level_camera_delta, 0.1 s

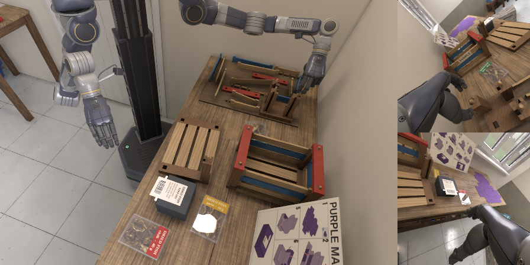R -270 632 492, 0 100 0, 46 0 -89, 96, tips 15 -12 123, 21 106 124, 4 106 125, -13 107 122, -28 104 102. L 488 609 762, -1 100 -1, 30 1 95, 49, tips 15 -15 124, 24 -79 125, 6 -79 126, -10 -40 66, -21 -39 60. Base. Camera 826, 5 78 62, 100 -6 0

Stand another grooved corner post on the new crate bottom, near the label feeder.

R500500500500500500500 L501511500501499499501t500499500i500500500m500500500r500500500l500500500 B500500500
